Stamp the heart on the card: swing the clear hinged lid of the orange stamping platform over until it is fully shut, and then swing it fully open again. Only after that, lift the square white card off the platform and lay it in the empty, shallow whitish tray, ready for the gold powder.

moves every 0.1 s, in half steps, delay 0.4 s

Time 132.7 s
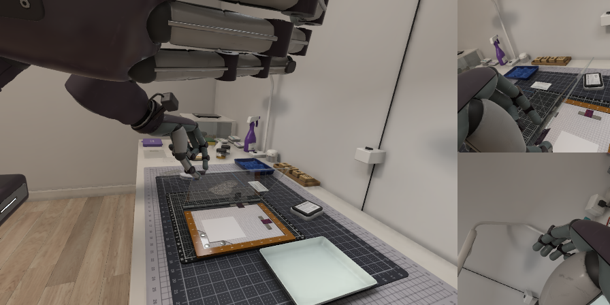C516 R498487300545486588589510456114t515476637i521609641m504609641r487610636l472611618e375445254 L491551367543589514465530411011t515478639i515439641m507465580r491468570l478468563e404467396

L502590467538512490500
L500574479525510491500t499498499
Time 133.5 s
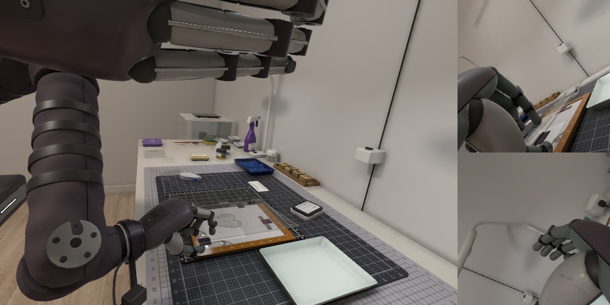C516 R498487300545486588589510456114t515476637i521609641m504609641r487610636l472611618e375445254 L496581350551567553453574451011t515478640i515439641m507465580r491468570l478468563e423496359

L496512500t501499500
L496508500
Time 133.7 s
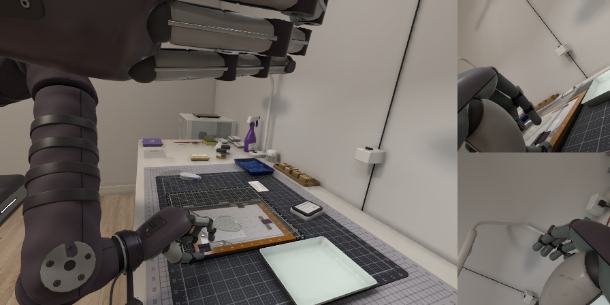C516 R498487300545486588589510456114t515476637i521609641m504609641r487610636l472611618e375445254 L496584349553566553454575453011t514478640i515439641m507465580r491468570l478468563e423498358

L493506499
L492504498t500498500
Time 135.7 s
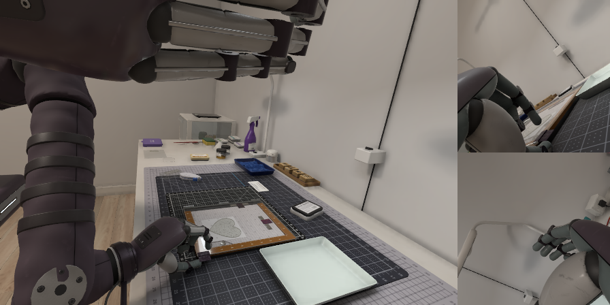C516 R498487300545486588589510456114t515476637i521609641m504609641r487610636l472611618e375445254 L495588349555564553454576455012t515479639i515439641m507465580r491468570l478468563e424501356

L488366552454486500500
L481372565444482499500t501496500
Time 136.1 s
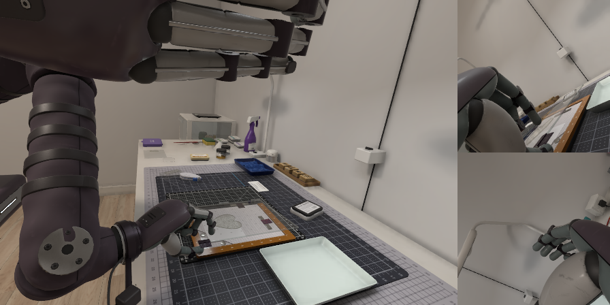C516 R498487300545486588589510456114t515476637i521609641m504609641r487610636l472611618e375445254 L496578351554567551454574451014t514480640i515439641m507465580r491468570l478468563e422494360

L466400599443468497500t501497500
L461412608443468497500
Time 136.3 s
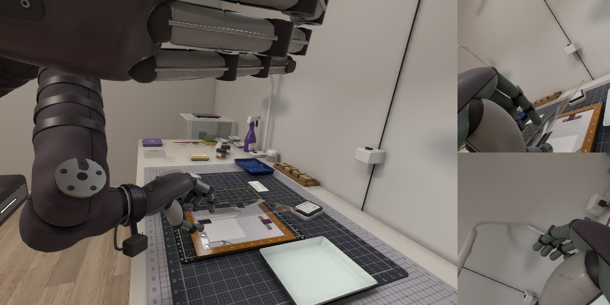C516 R498487300545486588589510456114t515476637i521609641m504609641r487610636l472611618e375445254 L495567355552574543456566439012t514479640i515439641m507465580r491468570l478468563e419484369

L457426613443466495500
L456440618443466495500t500499499
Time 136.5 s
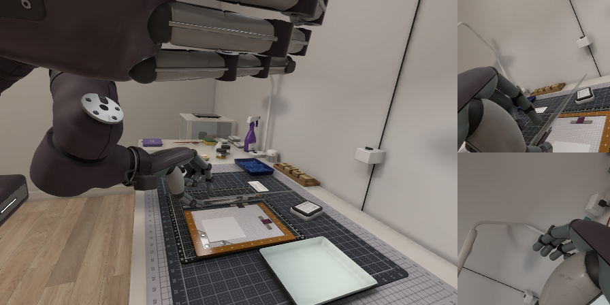C516 R498487300545486588589510456114t515476637i521609641m504609641r487610636l472611618e375445254 L493557361550580533462555426011t515478640i515439641m507465580r491468570l478468563e414475379

L452454620444464494500
L449464627446464493500
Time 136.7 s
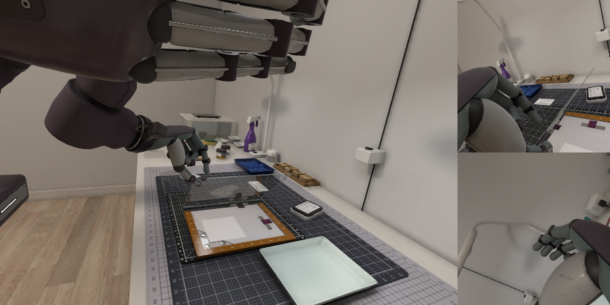C516 R498487300545486588589510456114t515476637i521609641m504609641r487610636l472611618e375445254 L490549369548584524469542414010t515477640i515439641m507465580r491468570l478468563e407468390

L446478630445462496500
L445492636446462498500
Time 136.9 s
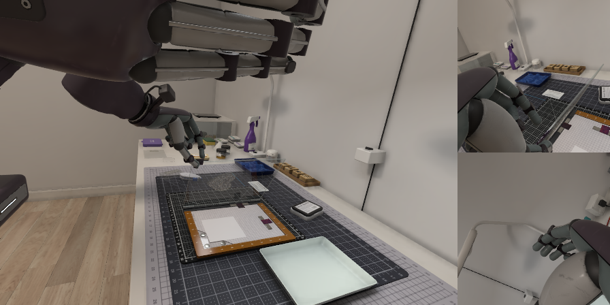C516 R498487300545486588589510456114t515476637i521609641m504609641r487610636l472611618e375445254 L487543378548587514479527406009t515476640i515439641m507465580r491468570l478468563e399463399

L446514642447464504500t500501500e409492562
L449536647448468508500
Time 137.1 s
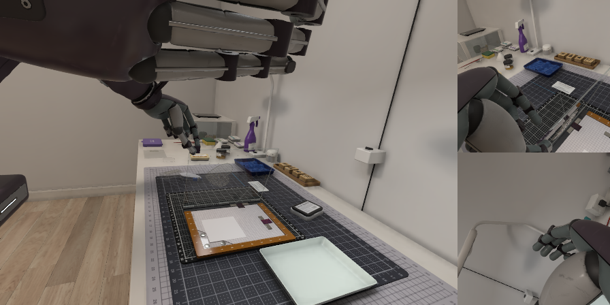C516 R498487300545486588589510456114t515476637i521609641m504609641r487610636l472611618e375445254 L483540387548588505489511401009t515476639i515439641m507465580r491468570l478468563e390459408

L451560648451474511500
L453582642457480513500
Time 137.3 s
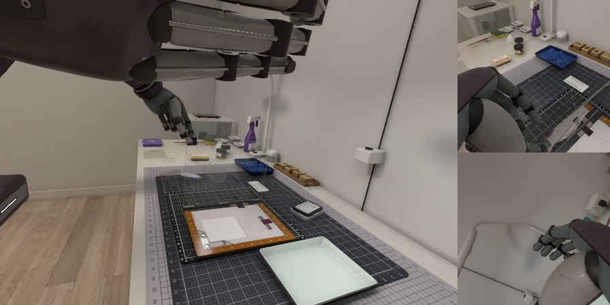C516 R498487300545486588589510456114t515476637i521609641m504609641r487610636l472611618e375445254 L479538398549587496501495400009t515476639i515439641m507465580r491468570l478468563e380456414

L453604631463486511500
L457622617466492509500
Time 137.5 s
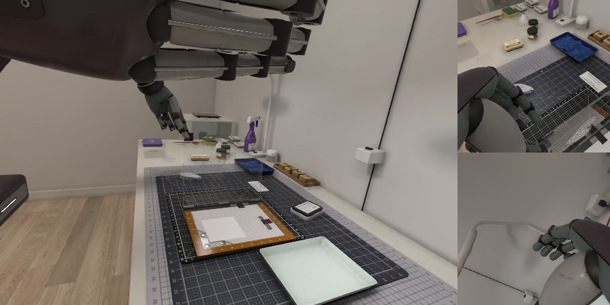C516 R498487300545486588589510456114t515476637i521609641m504609641r487610636l472611618e375445254 L474539410549586488511480403009t515476639i515439641m507465580r491468570l478468563e372455419

L466632599473496508500
L474632576477498508500i499502499
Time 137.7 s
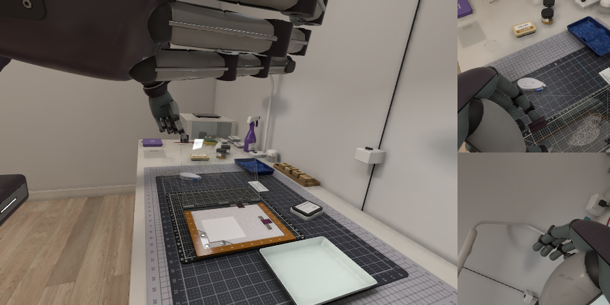C516 R498487300545486588589510456114t515476637i521609641m504609641r487610636l472611618e375445254 L470545422548585479520467408010t515477639i515438641m507465580r491468570l478468563e366456424

L482616551483500507500
R497498499 L490598531489502506500
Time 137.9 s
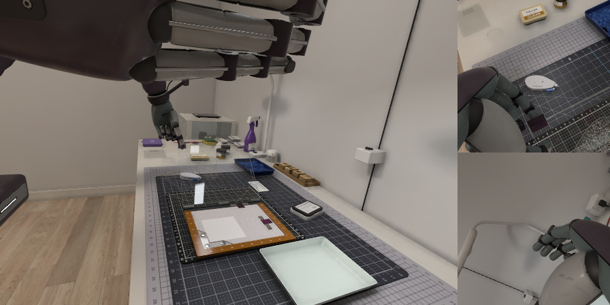C516 R498487300545487588589510456114t515476637i521609641m504609641r487610636l472611618e375445254 L466554433545585472525458413010t515477639i515438641m507465580r491468570l478468563e364459430

L494574517494502506500
L496558509498502505500
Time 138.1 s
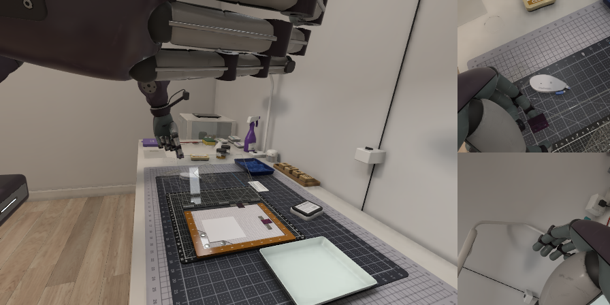C516 R498487300545487588589510456114t515476637i521609641m504609641r487610636l472611618e375445254 L464566441544583465527451417011t515477639i515437641m507465580r491468570l478468563e364464436

L497544506499502503500
L496534502499502503500i501502500
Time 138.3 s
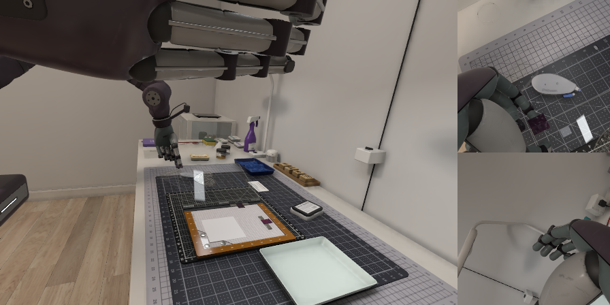C516 R498487300545487588589510456114t515476637i521609641m504609641r487610636l472611618e375445254 L462576445542582461528447420010t515477639i514438640m507465580r491468570l478468563e366470442

L496524505
L494516506
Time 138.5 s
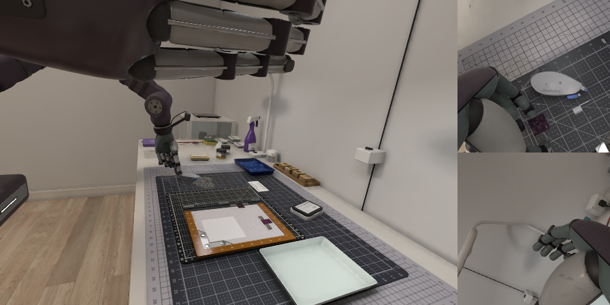C516 R498487300545487588589510456114t515476637i521609641m504609641r487610636l472611618e375445254 L462582446540582459528446420010t515477639i514438640m507465580r491468570l478468563e368475445

L490508510
L487502514
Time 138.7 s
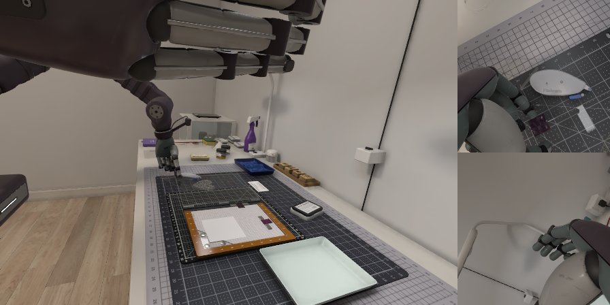C516 R498487300545487588589510456114t515476637i521609641m504609641r487610636l472611618e375445254 L462586447539582458528447420010t515477639i514438640m507465580r491468570l478468563e369477446

L490500510
hold
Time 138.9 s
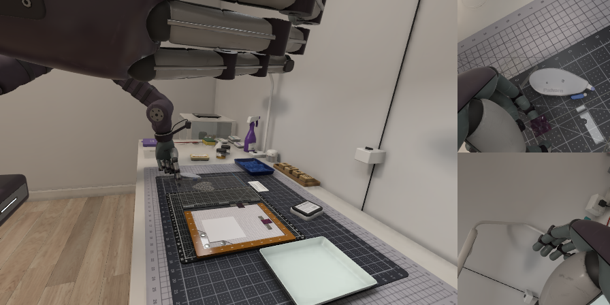C516 R498487300545487588589510456114t515476637i521609641m504609641r487610636l472611618e375445254 L461588447538582458528446420010t515477639i515439641m507465580r491468570l478468563e370479447

Li500501500
Li500499500
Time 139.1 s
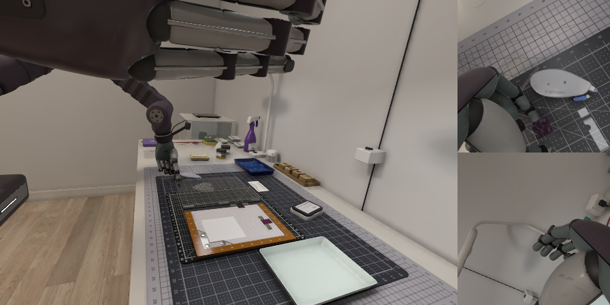C516 R498487300545486588589510456114t515476637i521609641m504609641r487610636l472611618e375445254 L461589448538582458528446420010t515477639i515439641m507465580r491468570l478468563e370480447

hold
L499494498
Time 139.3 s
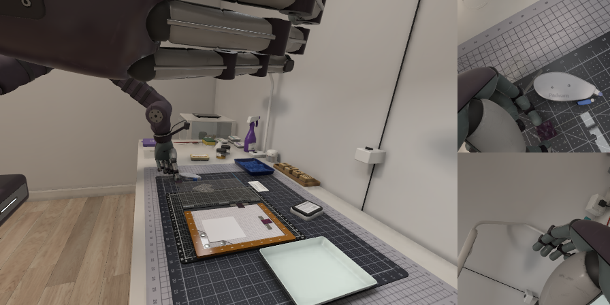C516 R498487300545486588589510456114t515476637i521609641m504609641r487610636l472611618e375445254 L460589449538582458528446420010t515477639i515439641m507465580r491468570l478468563e369480448

L506472485503500501500
L517448468503498501500
L537432439504496500500
L552434412504494500500
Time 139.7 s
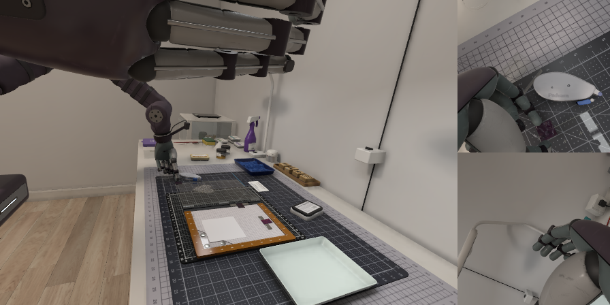C516 R498487300545486588589510456114t515476637i521609641m504609641r487610636l472611618e375445254 L460589449538582458528447420010t515477639i515439641m507465580r491468570l478468563e369480448

L566444388506494499500
L574456374507494501500
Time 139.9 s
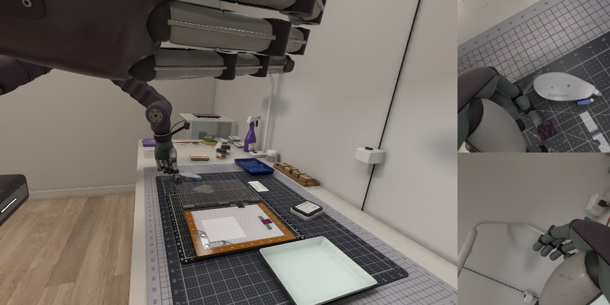C516 R498487300545487588589510456114t515476637i521609641m504609641r487610636l472611618e375445254 L460588449538583458528447420010t515477639i515439640m507465580r491468570l478468563e369479447

L579470365507494501500
L578478361507494501500
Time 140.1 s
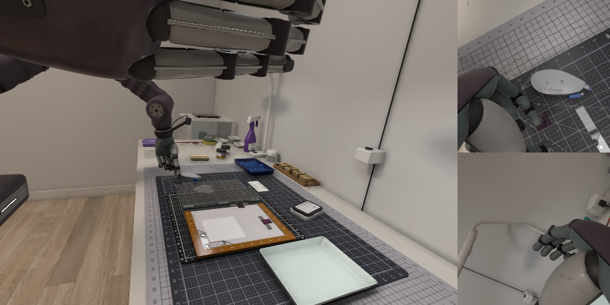C516 R498487300545486588589510456114t515476637i521609641m504609641r487610636l472611618e375445254 L462583445538583460529448420010t515477639i515439640m507465580r491468570l478468563e370476445

L576490360506492499500
L574498361506492499500
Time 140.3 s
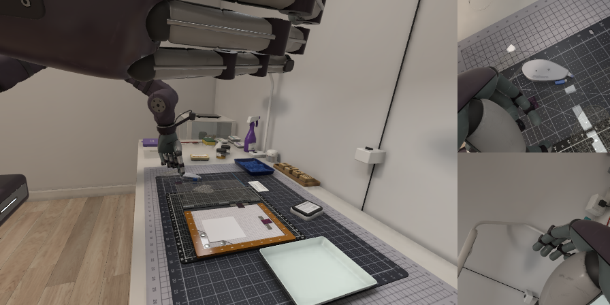C516 R498487300545486588589510456114t515476637i521609641m504609641r487610636l472611618e375445254 L468578436539584462530449420010t515477639i515439640m507465580r491468570l478468563e374474441

L567508369506494499500
L559514383506496499500
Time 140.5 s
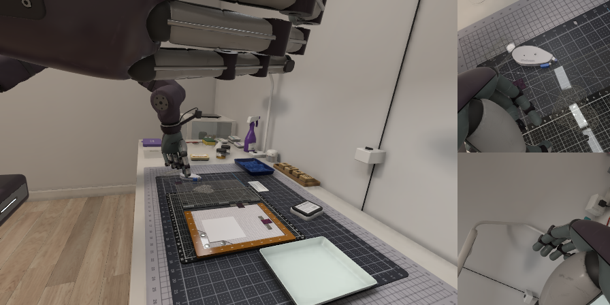C516 R498487300545486588589510456114t515476637i521609641m504609641r487610636l472611618e375445254 L475575425540585464532451419010t515477639i515439640m507465580r491468570l478468563e381473436

L543522403506496499500
L532524425504496498500
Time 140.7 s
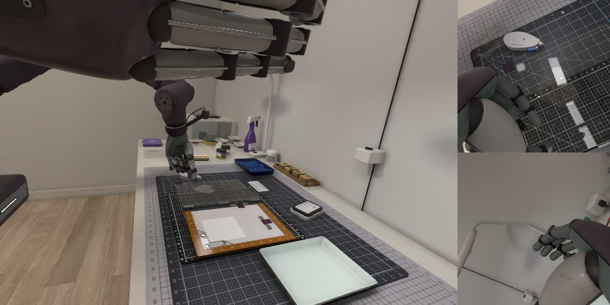C516 R498487300545486588589510456114t515476637i521609641m504609641r487610636l472611618e375445254 L482574413540585467534452419010t515477639i515439640m507465580r491468570l478468563e389474431

L518516454
L508508477
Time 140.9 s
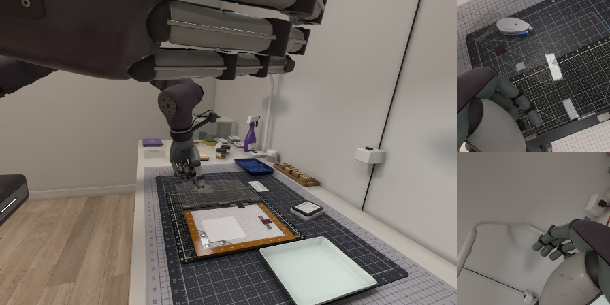C516 R498487300545486588589510456114t515476637i521609641m504609641r487610636l472611618e375445254 L488574401541586469535454419010t515477639i515439640m507465580r491468570l478468563e397477426

L500500496
hold
